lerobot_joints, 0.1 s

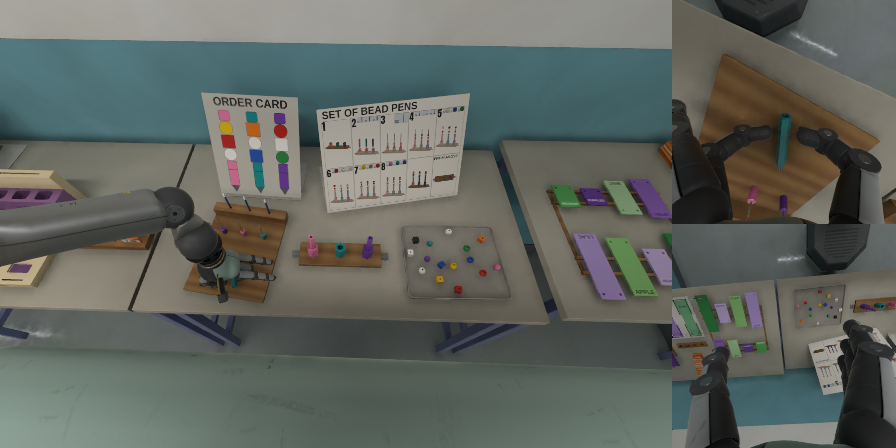R joints 2 141 -2 102 -77 50 16, 392 -501 536, 0 0 -100, 0 100 0, 126, tips 0 -75 145, 23 74 147, 0 74 147, -23 74 147. L joints 57 57 -93 109 -65 -26 64, 384 282 25, 0 0 -100, -30 95 0, 24, tips 0 22 129, 23 -102 129, 0 -20 131, -23 -102 129. Torso joints 852. Base. Head 2 59. Camera 122 2 763, 52 2 -86, 4 -100 0
{"right_j1.pos": 2.3, "right_j2.pos": 141.1, "right_j3.pos": -1.8, "right_j4.pos": 102.3, "right_j5.pos": -76.9, "right_j6.pos": 49.9, "right_j7.pos": 16.4, "right_grip.pos": 100, "right_thumb_x.pos": 0.0, "right_thumb_y.pos": -75.3, "right_thumb_z.pos": 145.1, "right_index_x.pos": 23.0, "right_index_y.pos": 73.6, "right_index_z.pos": 146.7, "right_middle_x.pos": 0.0, "right_middle_y.pos": 73.6, "right_middle_z.pos": 146.7, "right_ring_x.pos": -23.0, "right_ring_y.pos": 73.6, "right_ring_z.pos": 146.7, "left_j1.pos": 56.9, "left_j2.pos": 57.0, "left_j3.pos": -92.9, "left_j4.pos": 109.3, "left_j5.pos": -65.0, "left_j6.pos": -26.4, "left_j7.pos": 64.3, "left_grip.pos": 19, "left_thumb_x.pos": 0.0, "left_thumb_y.pos": 22.2, "left_thumb_z.pos": 128.9, "left_index_x.pos": 23.0, "left_index_y.pos": -102.4, "left_index_z.pos": 129.2, "left_middle_x.pos": 0.0, "left_middle_y.pos": -19.8, "left_middle_z.pos": 130.8, "left_ring_x.pos": -23.0, "left_ring_y.pos": -102.4, "left_ring_z.pos": 129.3, "t1.pos": 851.5, "forward.pos": 0.0, "left.pos": 0.0, "turn_left.pos": 0.0, "pan.pos": 2.0, "tilt.pos": 58.6}

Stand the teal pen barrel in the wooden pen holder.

{"right_j1.pos": 2.3, "right_j2.pos": 141.1, "right_j3.pos": -1.8, "right_j4.pos": 102.2, "right_j5.pos": -76.9, "right_j6.pos": 49.9, "right_j7.pos": 16.4, "right_grip.pos": 100, "right_thumb_x.pos": 0.0, "right_thumb_y.pos": -75.3, "right_thumb_z.pos": 145.1, "right_index_x.pos": 23.0, "right_index_y.pos": 73.6, "right_index_z.pos": 146.8, "right_middle_x.pos": 0.0, "right_middle_y.pos": 73.6, "right_middle_z.pos": 146.8, "right_ring_x.pos": -23.0, "right_ring_y.pos": 73.6, "right_ring_z.pos": 146.8, "left_j1.pos": 56.4, "left_j2.pos": 56.7, "left_j3.pos": -93.1, "left_j4.pos": 108.3, "left_j5.pos": -64.1, "left_j6.pos": -26.5, "left_j7.pos": 63.5, "left_grip.pos": 19, "left_thumb_x.pos": 0.0, "left_thumb_y.pos": 22.1, "left_thumb_z.pos": 129.0, "left_index_x.pos": 23.0, "left_index_y.pos": -103.3, "left_index_z.pos": 128.4, "left_middle_x.pos": 0.0, "left_middle_y.pos": -19.9, "left_middle_z.pos": 130.8, "left_ring_x.pos": -23.0, "left_ring_y.pos": -102.5, "left_ring_z.pos": 129.2, "t1.pos": 851.5, "forward.pos": -0.2, "left.pos": -0.1, "turn_left.pos": 0.0, "pan.pos": 2.0, "tilt.pos": 58.6}
